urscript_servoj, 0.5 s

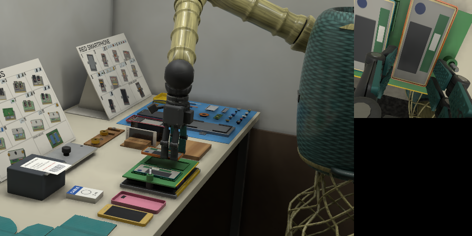R joints 114 0 64 104 109 61 -74, 562 237 884, 1 0 -100, -22 -98 0, 56. Torso joints 594. Base. Camera 372 1862 1494, 11 -95 -30, -99 -13 7
servoj([1.9862, 0.0035, 1.1205, 1.8226, 1.9021, 1.0630, -1.2864])
rq_move(128)
set_torso([0.594])
set_base([0.000, 0.000, 0.0000])

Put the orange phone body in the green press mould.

servoj([1.9943, 0.0027, 1.1207, 1.8552, 1.9000, 1.0523, -1.2601])
rq_move(143)
set_torso([0.593])
